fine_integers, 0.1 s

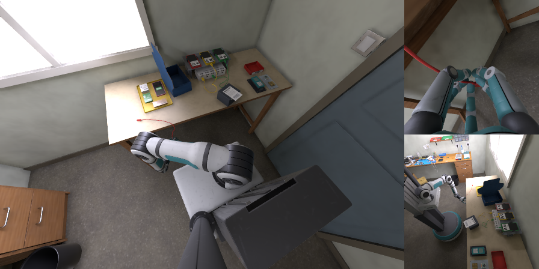R 509 146 630, 73 -63 -26, -10 27 -96, 15, tips 0 -14 146, 14 -4 147, 11 11 147, -11 12 147, -13 -4 146. Base. Camera -1 161 1610, 42 -21 -89, -44 -90 0
50862,14591,63000,-7384,19769,-14251,1514,0,-1435,14632,1383,-437,14654,1080,1146,14709,-1130,1219,14734,-1340,-387,14580,0,0,0

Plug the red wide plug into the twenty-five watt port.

50862,14586,63005,-7382,19774,-14251,37,0,-1405,14630,1332,-475,14688,-1120,846,13709,968,829,13845,-1247,-339,14502,-5,-19,0
